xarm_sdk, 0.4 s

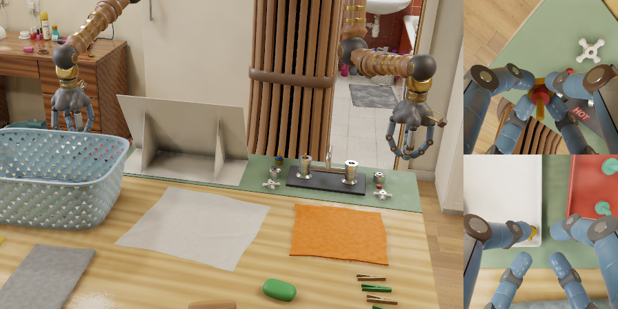R 633 -613 80, -1 1 -100, 62 79 0, 37, tips 0 -28 179, 28 0 179, 0 28 179, -29 0 179. L 472 504 133, 0 0 -100, 100 8 0, 22, tips 0 20 178, 22 0 178, 0 -21 179, -22 0 178. Base. Camera 2168 462 899, -85 -27 -44, -32 95 2
right.set_servo_cartesian([633.0, -613.2, 80.4, -180.0, -0.8, 142.0])
right.set_gripper_position(160)
right.move_thumb(0.0, -28.3, 179.0)
right.move_index(28.4, -0.3, 179.2)
right.move_middle(-0.2, 28.1, 178.9)
right.move_ring(-28.5, -0.3, 179.2)
left.set_servo_cartesian([471.9, 504.5, 133.3, -179.8, -0.1, 94.6])
left.set_gripper_position(95)
left.move_thumb(0.0, 20.3, 177.8)
left.move_index(22.4, -0.3, 178.1)
left.move_middle(0.3, -21.0, 178.8)
left.move_ring(-21.9, -0.1, 178.4)
base.move(0.0, 0.0, 0.0)

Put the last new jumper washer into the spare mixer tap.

right.set_servo_cartesian([646.7, -626.5, 67.7, -179.9, -0.2, 141.8])
right.set_gripper_position(159)
right.move_thumb(0.0, -27.9, 178.3)
right.move_index(29.0, -0.3, 179.5)
right.move_middle(-0.2, 27.8, 178.7)
right.move_ring(-28.7, -0.3, 179.2)
left.set_servo_cartesian([471.3, 504.8, 133.6, -179.9, 0.0, 94.6])
left.set_gripper_position(31)
left.move_thumb(0.0, 4.0, 168.5)
left.move_index(-0.6, 0.1, 165.1)
left.move_middle(-6.6, 4.1, 163.7)
left.move_ring(4.1, -3.4, 162.4)
base.move(-0.1, 0.1, 0.0)
